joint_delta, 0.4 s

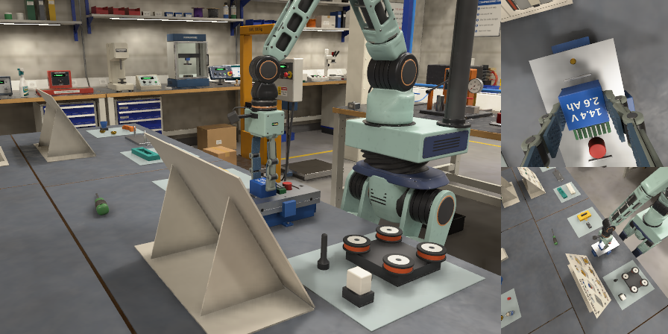R joints -5 29 -14 121 13 31 -18, 440 -50 110, 1 0 -100, -1 -100 0, 54. Torso joints 443. Base. Camera 1080 872 442, -53 -81 -26, -84 55 0

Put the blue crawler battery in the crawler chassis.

R502503502500501496498490 B500500500
